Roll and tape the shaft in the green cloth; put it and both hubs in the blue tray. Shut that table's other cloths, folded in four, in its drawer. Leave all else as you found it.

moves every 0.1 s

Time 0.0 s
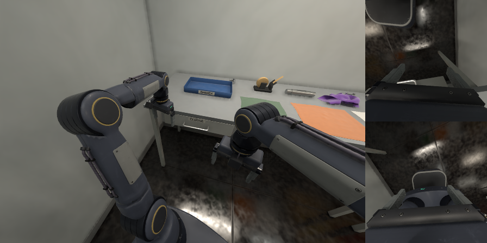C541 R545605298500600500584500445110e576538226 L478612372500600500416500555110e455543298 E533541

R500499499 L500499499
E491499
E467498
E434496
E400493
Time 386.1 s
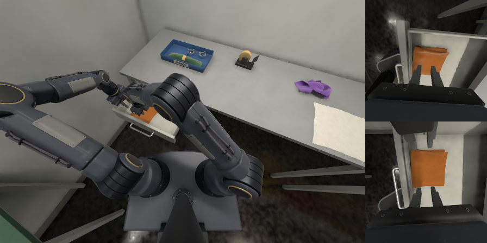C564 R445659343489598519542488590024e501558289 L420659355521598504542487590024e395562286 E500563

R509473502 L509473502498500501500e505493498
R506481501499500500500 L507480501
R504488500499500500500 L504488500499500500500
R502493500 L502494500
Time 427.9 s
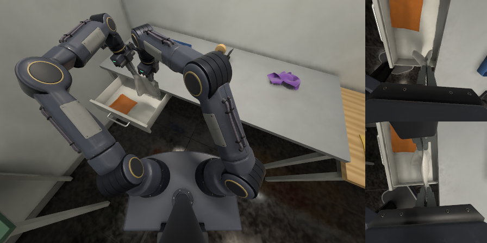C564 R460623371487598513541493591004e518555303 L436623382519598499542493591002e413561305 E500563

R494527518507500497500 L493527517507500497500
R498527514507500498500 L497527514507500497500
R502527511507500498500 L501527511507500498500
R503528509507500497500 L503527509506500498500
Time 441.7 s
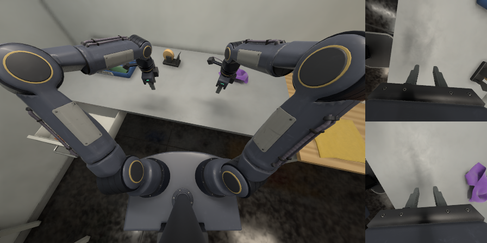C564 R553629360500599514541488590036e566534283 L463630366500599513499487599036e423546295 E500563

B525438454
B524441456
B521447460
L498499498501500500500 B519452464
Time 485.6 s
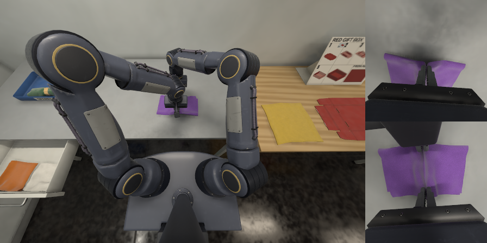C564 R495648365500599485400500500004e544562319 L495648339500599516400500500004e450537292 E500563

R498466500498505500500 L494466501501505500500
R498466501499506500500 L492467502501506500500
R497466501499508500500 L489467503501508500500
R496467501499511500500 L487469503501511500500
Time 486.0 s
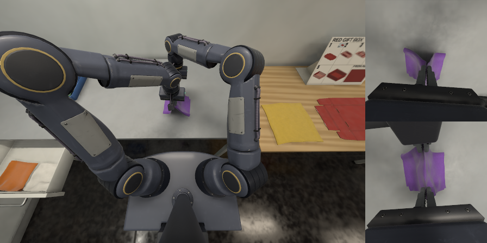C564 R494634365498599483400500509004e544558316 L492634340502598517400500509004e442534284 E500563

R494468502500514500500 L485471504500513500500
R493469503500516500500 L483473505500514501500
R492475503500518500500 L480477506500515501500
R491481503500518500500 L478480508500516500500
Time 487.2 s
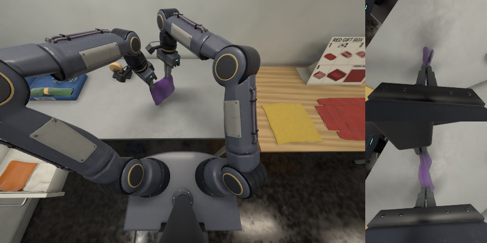C564 R483615368487598488434500575003e538555312 L465616351513598512432500573004e427535275 E500563

R492498498500518500500 L481498511500518500500
R491498498501518500500 L482497511500519500500
R491498497501518500500e493495493 L483498511501519501500
R491498496500518500500e492495493 L483499511501519501500
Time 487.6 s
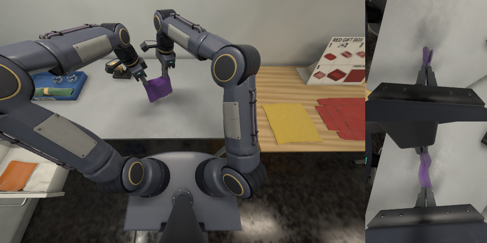C564 R479615367485599492456500590003e536553309 L457615356516598508454500589004e424537279 E500563

R490498496500518500500 L484499512500519500500
R490500496500519500500 L485499513500519500500
R490500496500518500500 L486500512500518500500
R490499496500518500500 L486499511500518500500
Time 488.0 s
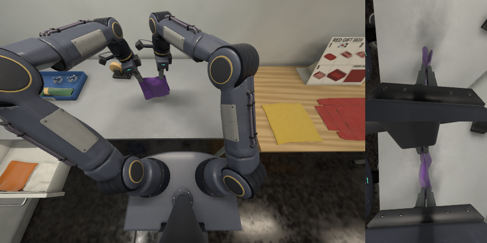C564 R475615366483599496481500598003e533551306 L450615361517598504479500598004e422540285 E500563

R489499496500518501500 L487499512500519500500
R488499496500518500500 L488499512501519501500
R488499496500518500500 L489500512501518501500
R488499495500518500500 L489499512500518500500
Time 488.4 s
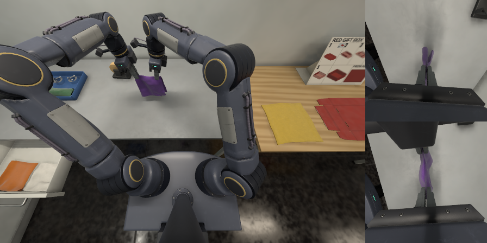C564 R469615365483599501507500600003e530550304 L444615367517599499506500600004e421544291 E500563

R488500495501518500500 L489499512500519500500
R488499496501518500500 L490499511500518500500
R490499495500515500500 L492499510500516500500
R492499497500512500500 L494499508500513500500
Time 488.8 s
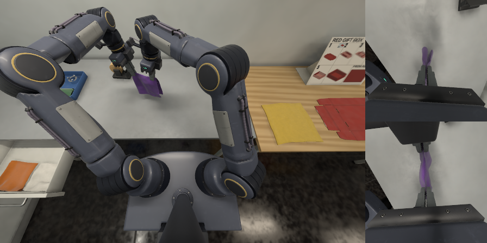C564 R464615363484599505532500595003e525549301 L440615372517598494531500595004e420550298 E500563

R495499498500509500500 L496499505501509501500
R497499498500506500500 L498499502501506501500
L500499500
hold
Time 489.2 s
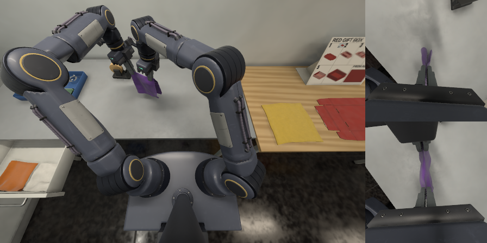C564 R462615363485599507540500592003e524550300 L438615374516599494540499592004e420551300 E500563

hold
hold
hold
R502499498
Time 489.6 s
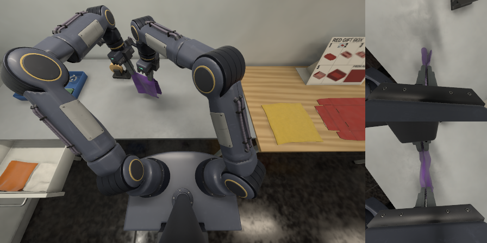C564 R462615363485599507540500592003e524550300 L438615374516599494540500592004e420551300 E500563

L502499499
R502499499
hold
hold
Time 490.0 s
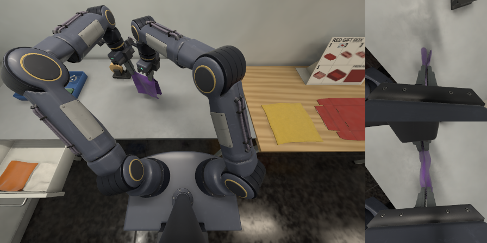C564 R463615363485599507540500592003e524549300 L439615374516599494540500592004e420551300 E500563

hold
hold
hold
hold
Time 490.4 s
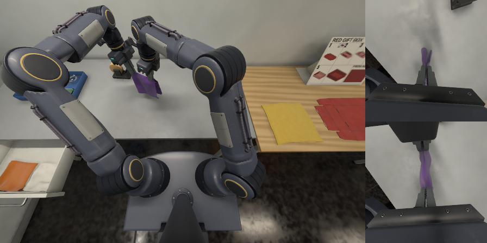C564 R463615363485599507540500592003e524549300 L439615374516599494540500592004e420551300 E500563

hold
hold
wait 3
B500501500
B499505503
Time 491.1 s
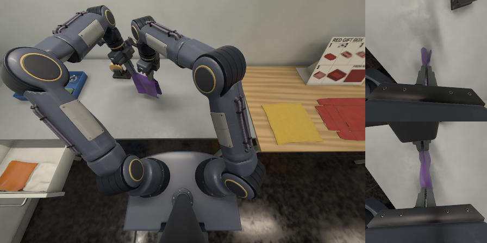C564 R463615363485599507540500592003e524549300 L439615374516599494540500592004e420551300 E500563

B497513507
B495521511
B493530515
B491537519
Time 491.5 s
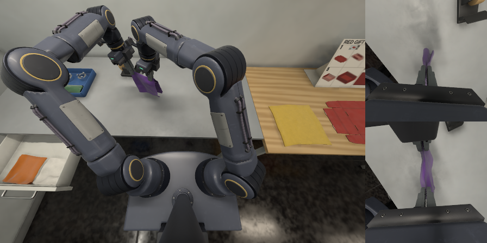C564 R462615363484599507540500592003e526549300 L438615374515599494540500592004e422551300 E500563

R500499499500501500500 B489544523
B487550526
B485556529
B484562532
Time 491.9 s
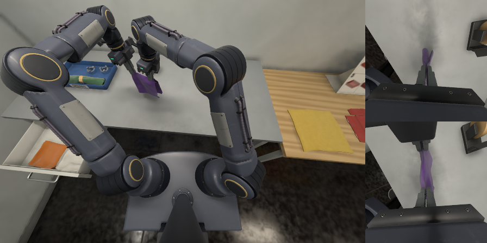C564 R463615363484599507540500591003e527549300 L438615374516599494540500592004e423551301 E500563

B483566534
B482569536
B481570537
B482570537
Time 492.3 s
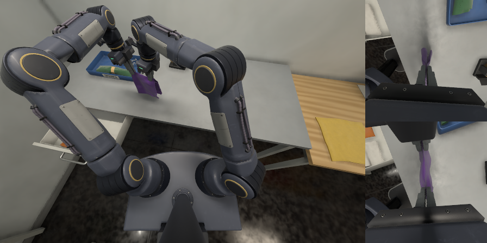C564 R463615363485599507541500591003e529549300 L439615374516599494540499592004e424551301 E500563

B482570537
B482569536
B481569536
R499499497 B483563533
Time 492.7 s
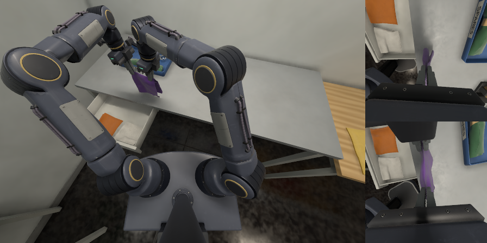C564 R463615363485599507541500591003e529549301 L439615374516599494540499592004e425551301 E500563

B484560532
B486557530
B488550526
B489545523
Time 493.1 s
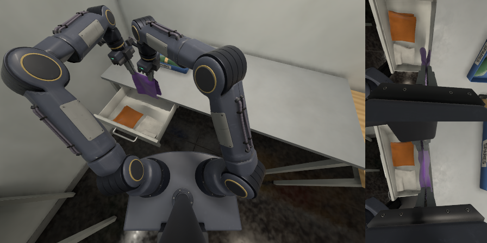C564 R463615363485599507541500591003e527549300 L439615374516599494540499592004e423551301 E500563

B491536519
B493528515
B495521511
B497513507
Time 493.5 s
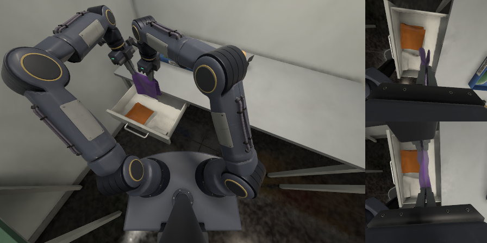C564 R463615363485599507541500591003e526549300 L439615374516599494540499592004e421551300 E500563

hold
hold
hold
hold
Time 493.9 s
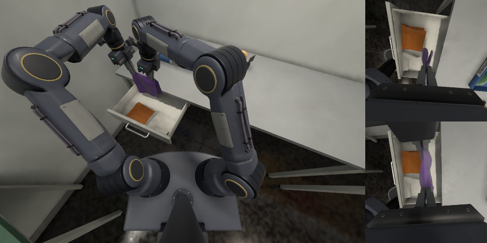C564 R463615363484599507541500591003e524549300 L439615374516599494540500592004e420551300 E500563

hold
R501499499 L501499499
hold
hold
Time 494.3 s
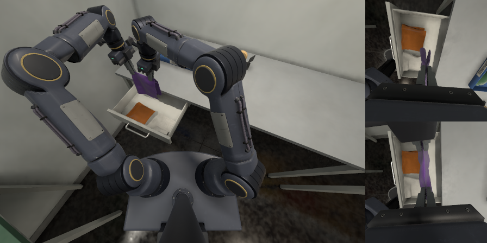C564 R463615363485599507541500591003e524549300 L439615374516599494540500592004e420551300 E500563

hold
hold
hold
hold
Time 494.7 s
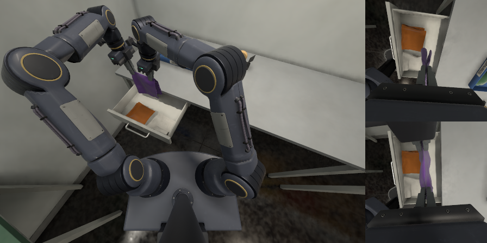C564 R463615363485599507541500591003e524549300 L439615374516599494540500592004e420551300 E500563

hold
hold
hold
hold
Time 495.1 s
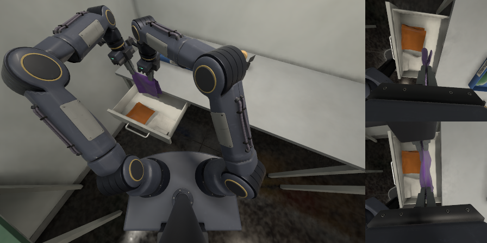C564 R463615363485599507541500591003e524549300 L439615374516599494540500592004e420551300 E500563

hold
hold
hold
hold
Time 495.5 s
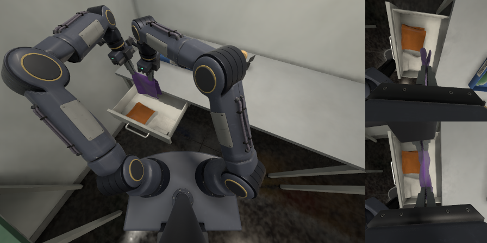C564 R463615363485599507541500591003e524549300 L439615374516599494540500592004e420551300 E500563

hold
hold
hold
hold
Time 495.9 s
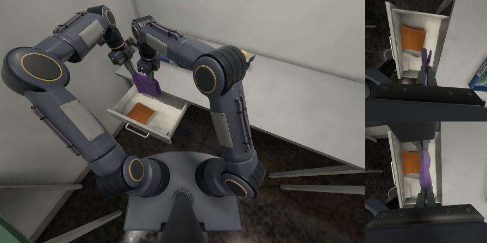C564 R463615363485599507541500591003e524549300 L439615374516599494540500592004e420551300 E500563

hold
hold
R499503501501500500500 L499502501501500500500
R497507504 L497505504
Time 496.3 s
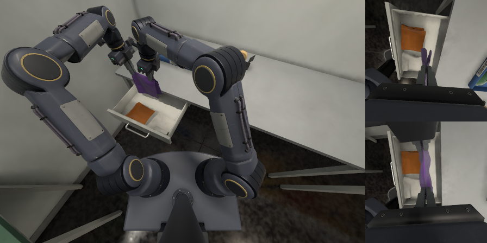C564 R462616363485599507541500591003e524549300 L438616374516599494540499592004e420551300 E500563

R493514509503500499500 L493512510502500499500
R490520513504500498500 L489517515504501498500
R487524516505500498500 L486520518505501497500
R487526517505501498500 L486521519505501497500
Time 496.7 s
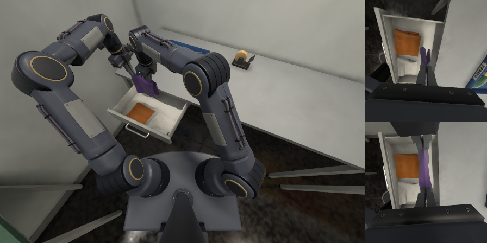C564 R458625369487598512541494591003e518555303 L433623381519598499541493591004e417556303 E500563

R488526518505501498500 L488522518506500498500
R489527517505500498500 L490524517506500498500
R493526514506500498500 L493524513506500498500
R497527511507500498500 L497525511506500498500
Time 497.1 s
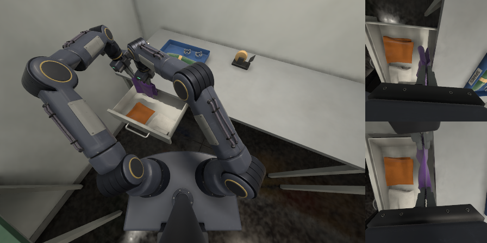C564 R453636376490598520541486590003e511564306 L429634388522597506541485590004e414562306 E500563

R500526509507500498500 L500524509507500498500
R501526509506500497500 L502525508506500497500
R502524508505500497500 L502523506505500497500
R502523506505500498500 L503521505504500498500
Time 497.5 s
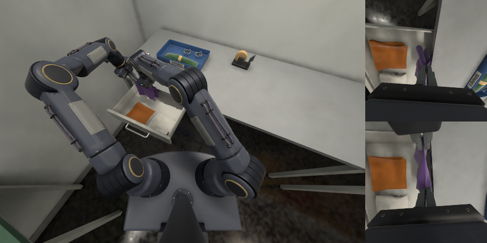C564 R454647380494596528540477589003e508569307 L430644391526596514541476588004e411566308 E500563

R503521504505500499500 L503519503504500499500
R502520501504500499500 L502518501504500499500
R501519498 L500517497
R499516494 L498515493
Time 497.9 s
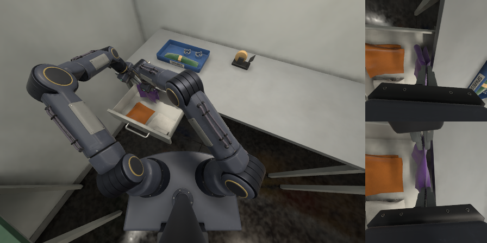C564 R454656381495595532540473587003e505571307 L430652391527595517540472587004e409568308 E500563

R497513490 L496513489
R495512486 L494510486
R493509481 L492507480499500500500
R491508476499500500500 L490507476
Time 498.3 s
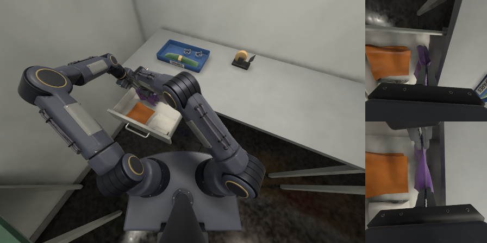C564 R451661375495595532540473587003e503571305 L427657385527595517540473587004e406568305 E500563

R489506474 L489506474498499501500
R489507474498500501500 L489506475
R490507475498500501500 L490506476498500501500
R491507476497500501500 L491506477498501501500
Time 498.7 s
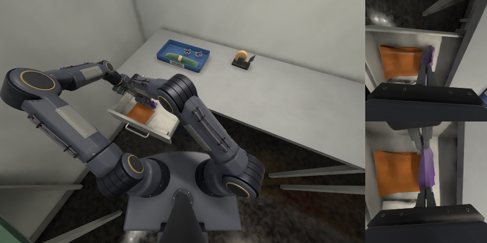C564 R446664364495596529541475588003e500570301 L422660375526595514540476588004e403564299 E500563

R493505481 L493505482498500501500
R495503487499500501500 L496503488
L498501494
hold
